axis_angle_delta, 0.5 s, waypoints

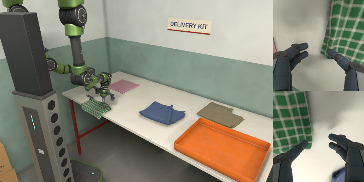R 409 -207 859, 35 -11 -93, 88 -29 37, 49, tips 0 -34 145, 12 32 147, -12 32 147. L 473 -9 859, 35 -11 -93, -89 28 -37, 48, tips 0 33 145, 12 -32 146, -12 -32 146. Base. Camera -933 -1056 1704, 82 37 -43, 40 -92 -2

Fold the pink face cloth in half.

right position: 0.0 0.0 3.8; rotation: -0.29 -0.96 -0.01 2.2; gripper: 4.9; thumb: 0.0 0.0 0.0; index: 0.0 0.1 0.0; middle: 0.0 0.0 0.0
left position: 0.0 0.0 3.8; rotation: -0.41 -0.91 0.00 2.3; gripper: 4.8; thumb: 0.0 0.1 0.0; index: 0.0 0.0 0.0; middle: 0.0 0.0 0.0
base: 0.0 0.0 0.0
